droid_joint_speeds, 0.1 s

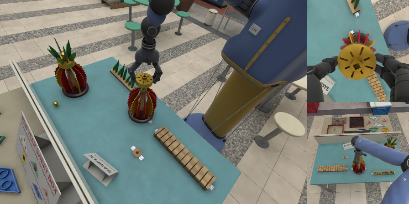R joints 114 23 -119 100 -68 18 -3, 784 -81 298, 0 0 -100, -98 21 0, 85, tips 0 -57 177, 15 50 178, -15 50 178. Torso joints 795. Base. Camera 1059 447 813, -37 -54 -76, -90 42 13

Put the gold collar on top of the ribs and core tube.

[-0.08, -0.01, -0.01, 0.00, 0.04, -0.08, 0.01, 0.54, 0.000, 0.000, 0.000, 0.000, 0.000, 0.000, 0.000, 0.000, 0.000, 0.001, 0.000, 0.000, 0.00]
